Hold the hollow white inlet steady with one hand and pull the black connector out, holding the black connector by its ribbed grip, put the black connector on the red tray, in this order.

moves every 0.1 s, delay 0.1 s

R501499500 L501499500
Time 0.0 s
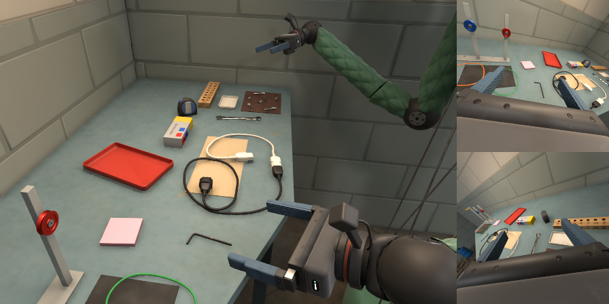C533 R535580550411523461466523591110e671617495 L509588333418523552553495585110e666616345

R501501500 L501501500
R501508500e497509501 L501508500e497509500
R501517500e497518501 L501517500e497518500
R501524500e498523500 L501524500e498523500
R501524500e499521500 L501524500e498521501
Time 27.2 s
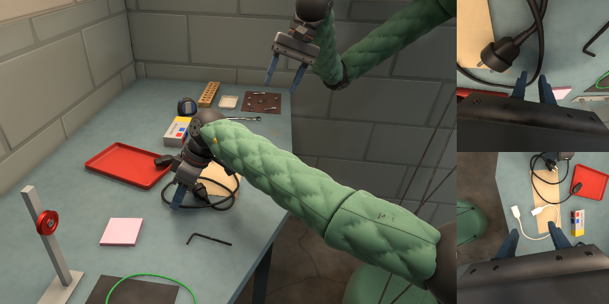C533 R535578449468593484405469508060e610599543 L469633395461591488483480403024e578578310

L499477506500498500500
L496464515501496499500
L493460527502491497522
L490467538504485496500e472493546
L489480546506481495500
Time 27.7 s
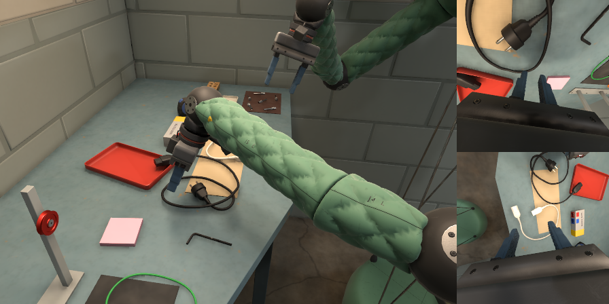C533 R535578449468593484405469508060e610599543 L467620401464592486490481402025e573576315

L487486550506479495500
L488496550506480496500
L487499551507480497500
L489503546507481498500
L491504537507482498500e490496549
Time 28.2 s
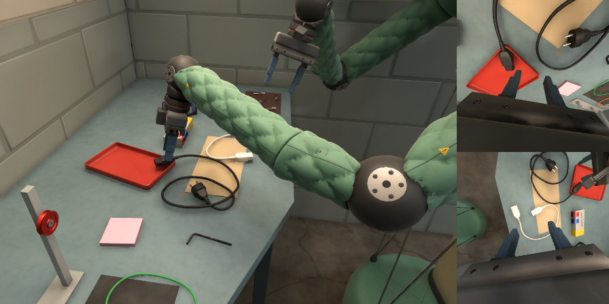C533 R535578450468593484405469508060e609599543 L460616426477596486524492403046e563576345

L494504527506486499500
R501498498 L496502516504491500500
L498501509502495500500
hold
hold
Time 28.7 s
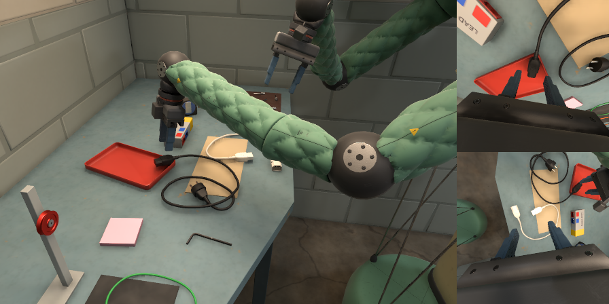C533 R535578450468593483405469508060e609599543 L457618439482598490545499411046e561575360

L501498498500500501500
hold
L501498499
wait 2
L501498497
hold
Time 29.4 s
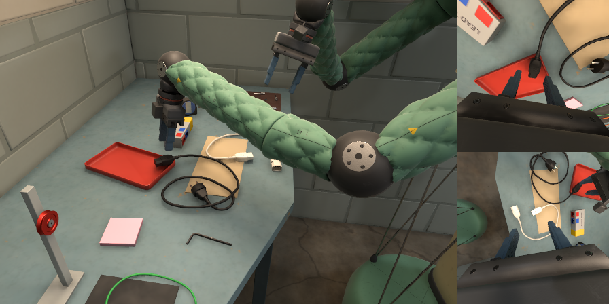C533 R535578450468593483405469508060e609599543 L457618440482598490545499411046e561575360

hold
hold
L500503498499499502500
L499509497498499505500
L498516496497499507500
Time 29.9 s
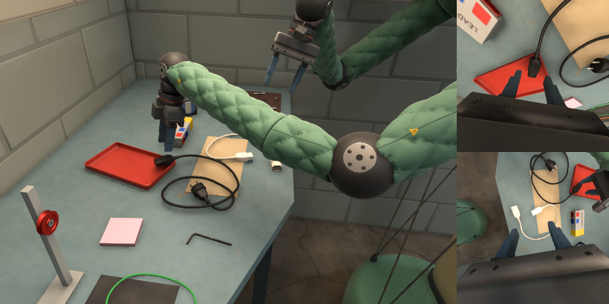C533 R535578450468593483405469508060e609599543 L457618439481598489546499411046e561576360

L498519496497498508500
L499519496497498506500
L500515496498499504500
L500509498
L501505498500500501500
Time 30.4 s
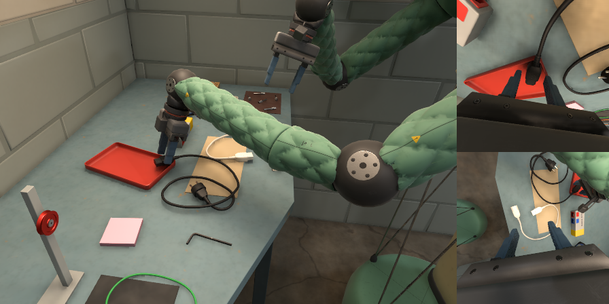C533 R535578450468593483405469508060e609599543 L455628437471594484548500412046e564579359

L501501499
L501500499
hold
L501498499500500500460
L501498499500500500460
L501498499500500500460
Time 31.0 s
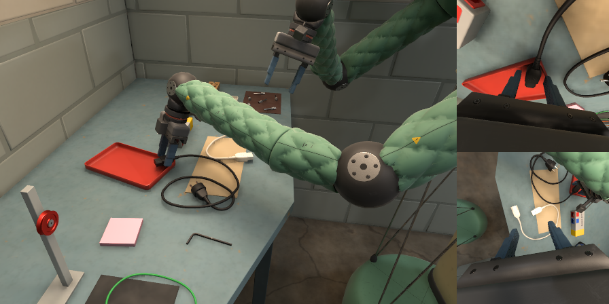C533 R535578450468593483405469508060e609599543 L455630437470594484548500412046e564580359

L501498499500500500464
hold
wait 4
L499493498500498501500
L494487497500496501500
L483481493500493501500
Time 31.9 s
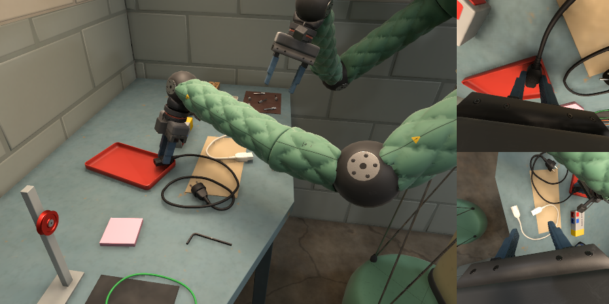C533 R535578450468593483405469508060e609599543 L455629437470594483549500413027e564580359

L472479490499490502500e482474522
L464482487499488502500e479469528
L461489486499488502500e480467535
L460496486499488502500e481466543
L461498486498489502500e481460550
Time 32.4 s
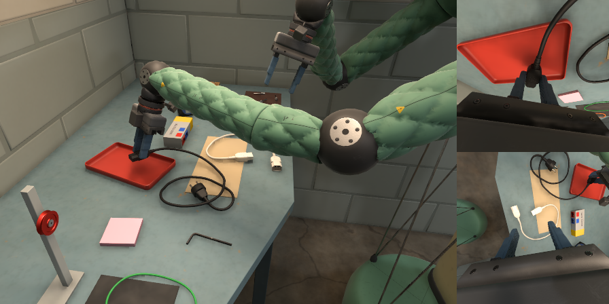C533 R535578450468593484405469508060e609599543 L437622432472593476565500424027e557569368

L466499487498490502500e483457554
L473499488499491502500
L482499491500494502500
L490498493499496501500
L498497495
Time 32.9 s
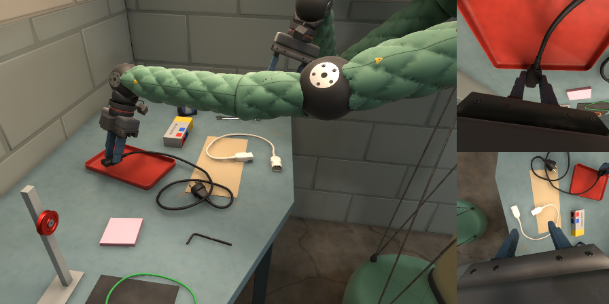C533 R535578450468593483405469508060e609599543 L421623427474592470576500435027e550552387

L504497497500499501500
L506497496
hold
hold
L506496498
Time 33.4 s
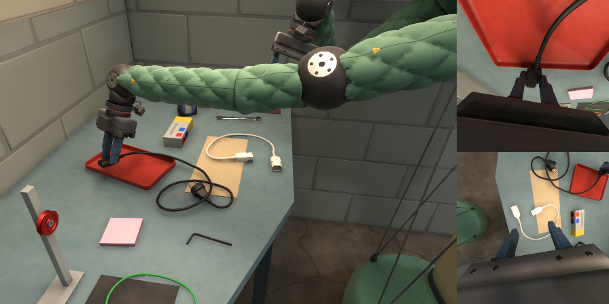C533 R535578450468593484405469508060e609599543 L420623427474591469577500436027e549548392

hold
hold
hold
hold
hold
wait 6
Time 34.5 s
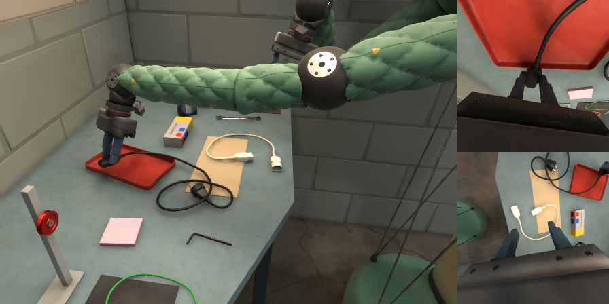C533 R535578450468593483405469508060e609599543 L420623427474591469577500436027e549548391

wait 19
L509498500501500499500
L514499502502501499500
L522501505503502498500
L529505507504503497500
L530509509505504496500
L528513509505504496500
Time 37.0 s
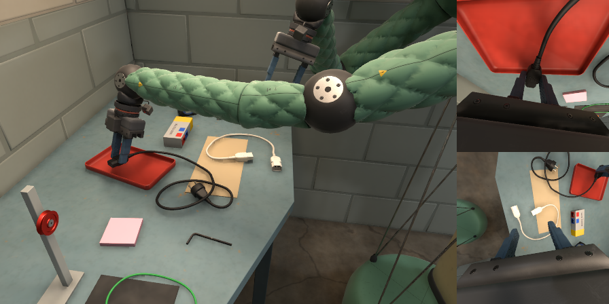C533 R535578450468593483405469508060e609599543 L427624429476593473575500434027e552558382

L520513508504503496500
L513514505503502497500
L507510502503502498500
R501499499 L504507499502502498500
L502502498
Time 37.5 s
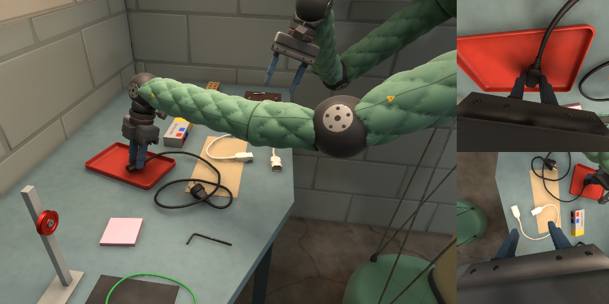C533 R535578450468593483405469508060e609599543 L436631433480596480571500430027e556567377

L502499499500500500500
hold
hold
L501499499500500501510
L501499499500500501506
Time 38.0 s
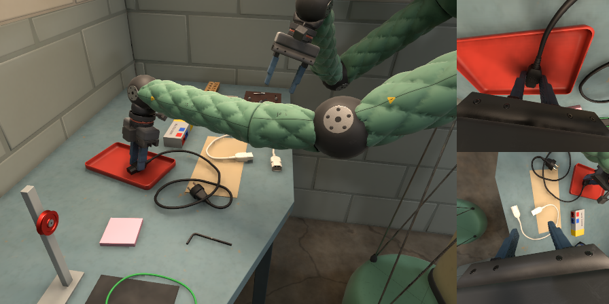C533 R535578450468593483405469508060e610599543 L436632432481596481571500429027e556567378

hold
hold
hold
hold
L502497499500500500529
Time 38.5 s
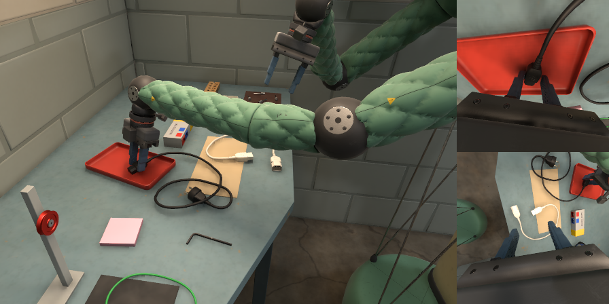C533 R535578450468593483405469508060e610599543 L436632432480596481571500429033e556567377

hold
hold
hold
hold
L502494499
L502489499
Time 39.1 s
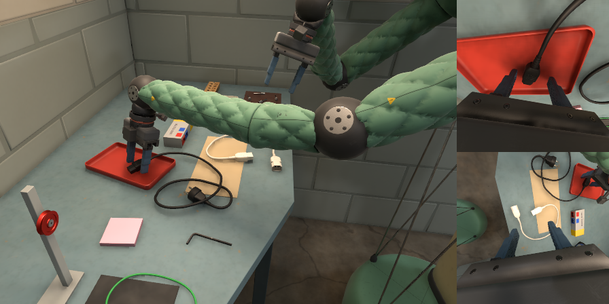C533 R535578450468593483405469508060e610599543 L436632432481596481571500429062e556567377

L502481499
L503475500e493487504
L503470502502501501500e494489499
L502470502503501503500e496493496
L502472503506502506500
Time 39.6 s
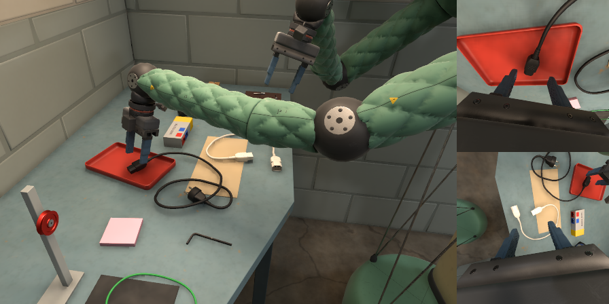C533 R535578450468593483405469508060e610599543 L437623433480596482570501429062e555566373

L501471504509504509500
L501470504511505511500
L501470505511504512500
L502475505510503510500
L502479505508503509500
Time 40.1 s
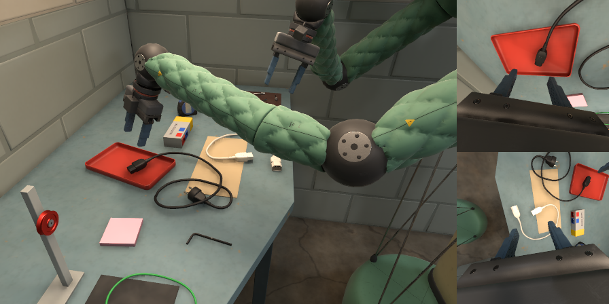C533 R535578450468593483405469508060e610599543 L437608436464593498564523427062e558572361

L501486502506503506500
L501491502504502504500
L501495500
hold
hold
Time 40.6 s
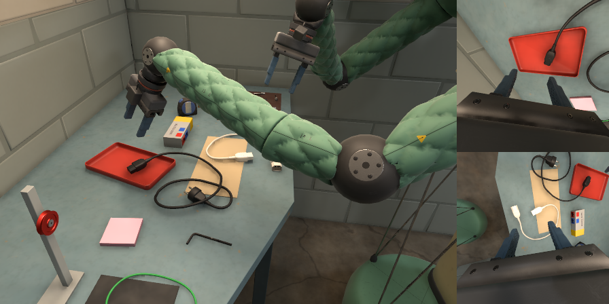C533 R535578450468593483405469508060e610599543 L437602437455589508558536427062e561575357

hold
hold
L502499499
hold
hold
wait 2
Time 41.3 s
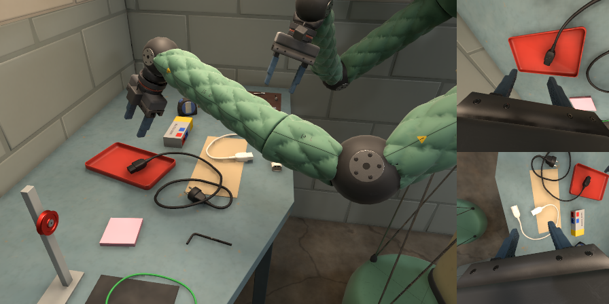C533 R535578450468593483405469508060e610599543 L438602437456589508559536427062e561576356

hold
hold
hold
hold
hold
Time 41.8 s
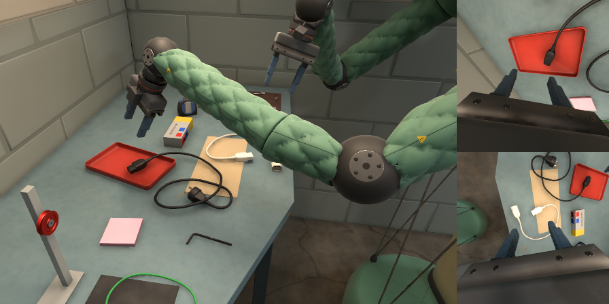C533 R535578450468593483405469508060e610599543 L438602437456589508559536427062e561575356

done
